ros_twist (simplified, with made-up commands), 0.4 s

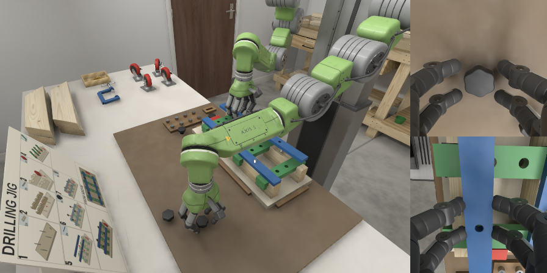R 340 -83 997, 1 0 -100, 100 6 1, 23, tips 18 -19 146, 18 20 146, -18 20 146, -18 -19 146. L 665 178 899, 0 0 -100, 100 0 0, 36, tips 19 26 147, 18 -26 146, -18 -26 146, -18 26 146. Base. Camera 845 506 1481, -40 -68 -61, -86 52 -1

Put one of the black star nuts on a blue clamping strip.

right_twist: {linear: {x: -0.045, y: 0.008, z: 0.000}, angular: {x: 0.00, y: 0.00, z: -0.09}}
right_gripper: {position: 0.008}
right_thumb: {thumb_x: 0.000, thumb_y: 0.000, thumb_z: 0.000}
right_index: {index_x: 0.000, index_y: 0.000, index_z: 0.000}
right_middle: {middle_x: 0.000, middle_y: 0.000, middle_z: 0.000}
right_ring: {ring_x: 0.000, ring_y: 0.000, ring_z: 0.000}
left_twist: {linear: {x: -0.001, y: 0.000, z: 0.000}, angular: {x: 0.00, y: 0.00, z: 0.00}}
left_gripper: {position: 0.036}
left_thumb: {thumb_x: 0.000, thumb_y: 0.000, thumb_z: 0.000}
left_index: {index_x: 0.000, index_y: 0.000, index_z: 0.000}
left_middle: {middle_x: 0.000, middle_y: 0.000, middle_z: 0.000}
left_ring: {ring_x: 0.000, ring_y: 0.000, ring_z: 0.000}
cmd_vel: {linear: {x: 0.000, y: 0.000}, angular: {z: 0.000}}
